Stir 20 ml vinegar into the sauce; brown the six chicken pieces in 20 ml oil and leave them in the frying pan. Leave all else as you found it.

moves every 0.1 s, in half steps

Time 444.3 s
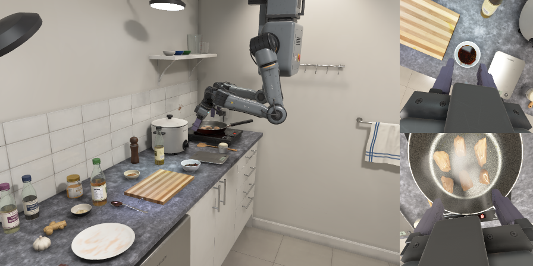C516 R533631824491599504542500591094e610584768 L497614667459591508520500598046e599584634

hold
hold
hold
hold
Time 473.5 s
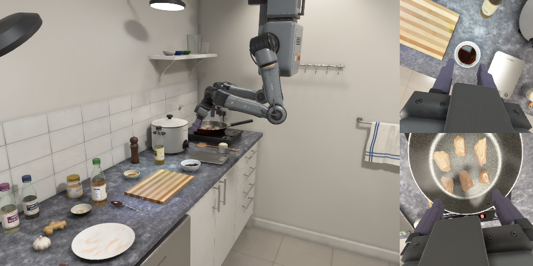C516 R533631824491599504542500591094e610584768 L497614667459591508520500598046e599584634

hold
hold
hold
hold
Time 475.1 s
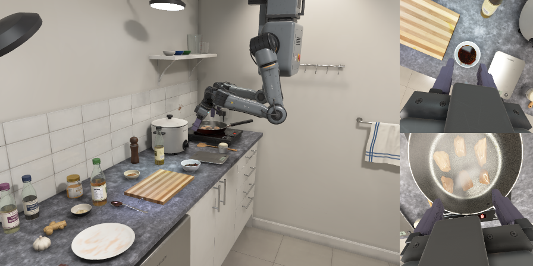C516 R533631824491599504542500591094e610584768 L497614667459591508520500598046e599584634

hold
hold
hold
hold
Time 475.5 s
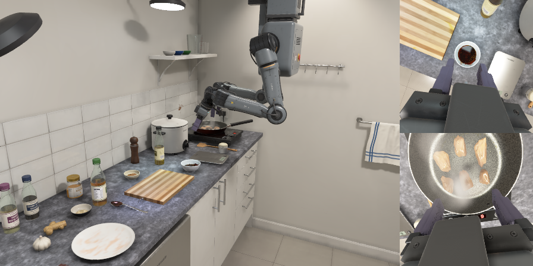C516 R533631824491599504542500591094e610584768 L497614667459591508520500598046e599584634

hold
hold
hold
hold
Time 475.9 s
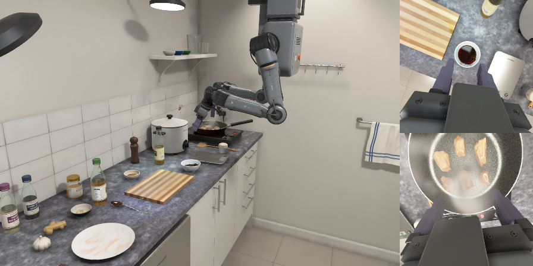C516 R533631824491599504542500591094e610584768 L497614667459591508520500598046e599584634

hold
hold
hold
hold
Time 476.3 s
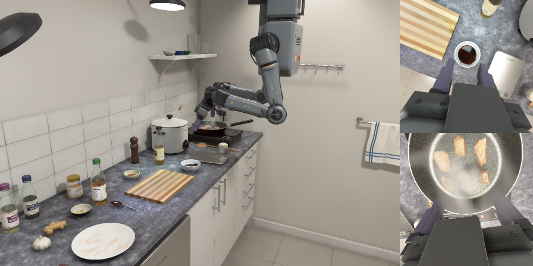C516 R533631824491599504542500591094e610584768 L497614667459591508520500598046e599584634

hold
hold
hold
hold
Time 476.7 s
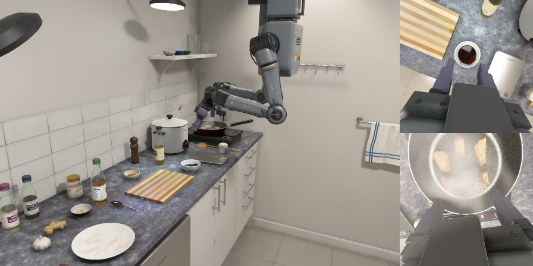C516 R533631824491599504542500591094e610584768 L497614667459591508520500598046e599584634

hold
hold
hold
hold
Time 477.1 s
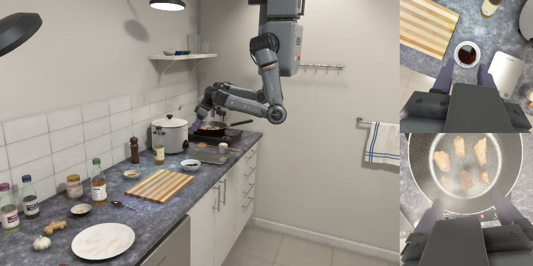C516 R533631824491599504542500591094e610584768 L497614667459591508520500598046e599584634

hold
hold
hold
hold
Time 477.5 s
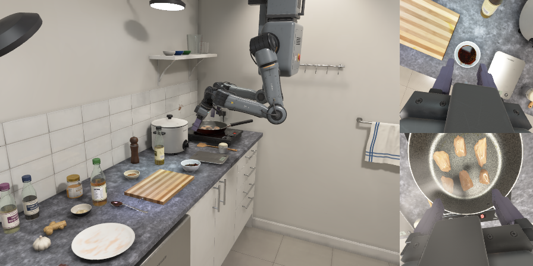C516 R533631824491599504542500591094e610584768 L497614667459591508520500598046e599584634

hold
hold
hold
hold
